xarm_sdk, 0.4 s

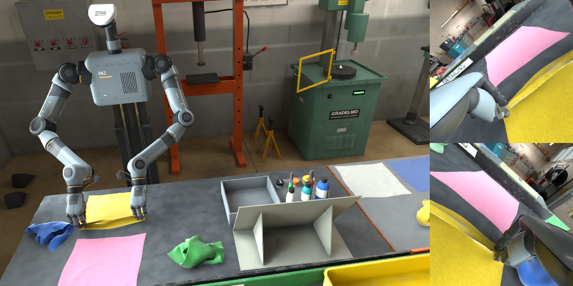R 597 -191 844, 2 0 -100, 100 -5 2, 0, tips 16 35 124, 24 50 125, 6 50 125, -14 43 56. L 600 40 843, 3 0 -100, -100 5 -3, 0, tips 17 -36 125, 24 -50 125, 6 -49 124, -14 -43 56. Base. Camera 1659 220 1782, -86 14 -50, 18 98 -4
right.set_servo_cartesian([597.4, -191.2, 843.9, 178.7, 0.0, 87.0])
right.set_gripper_position(0)
right.move_thumb(15.6, 35.2, 124.5)
right.move_index(23.7, 50.1, 124.8)
right.move_middle(5.6, 50.1, 124.7)
right.move_ring(-13.5, 42.6, 56.3)
left.set_servo_cartesian([600.0, 40.4, 843.4, -178.5, 0.1, -92.8])
left.set_gripper_position(0)
left.move_thumb(16.8, -35.6, 124.7)
left.move_index(23.7, -49.7, 124.7)
left.move_middle(5.6, -48.5, 124.5)
left.move_ring(-13.5, -42.6, 56.2)
base.move(0.0, 0.0, 0.0)

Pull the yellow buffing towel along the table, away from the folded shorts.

right.set_servo_cartesian([580.3, -191.5, 875.5, 172.5, 0.2, 87.0])
right.move_thumb(20.2, 66.2, 111.4)
right.move_index(22.7, 34.8, 118.4)
right.move_middle(5.6, 37.6, 117.7)
right.move_ring(-13.4, 42.4, 56.3)
left.set_servo_cartesian([583.3, 42.0, 876.4, -172.6, 0.4, -92.9])
left.move_thumb(20.7, -66.8, 111.7)
left.move_index(22.7, -34.7, 118.3)
left.move_middle(5.6, -36.7, 117.8)
left.move_ring(-13.4, -42.6, 56.1)
